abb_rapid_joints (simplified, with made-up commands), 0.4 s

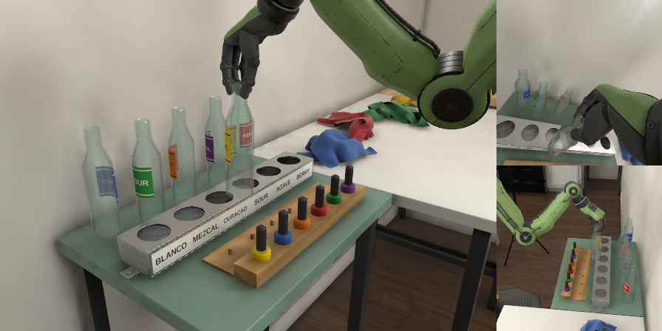R joints 23 18 112 -101 41, 553 -284 1083, 9 11 -99, 77 -64 0, 18, tips 15 29 124, 21 63 125, 4 63 125, -12 57 122. Torso joints 844. Base. Camera 330 396 1237, 27 -88 -38, -96 -29 -1
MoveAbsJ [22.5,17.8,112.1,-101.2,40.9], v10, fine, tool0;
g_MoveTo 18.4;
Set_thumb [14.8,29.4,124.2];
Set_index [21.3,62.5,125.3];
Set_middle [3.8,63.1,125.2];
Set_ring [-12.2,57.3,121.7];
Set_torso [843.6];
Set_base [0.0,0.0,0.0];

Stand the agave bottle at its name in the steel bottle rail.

MoveAbsJ [23.4,29.3,105.1,-104.0,60.7], v300, fine, tool0;
g_MoveTo 3.4;
Set_thumb [17.0,51.5,117.0];
Set_index [20.4,49.3,121.5];
Set_middle [4.4,55.5,122.2];
Set_ring [-12.2,57.2,121.7];
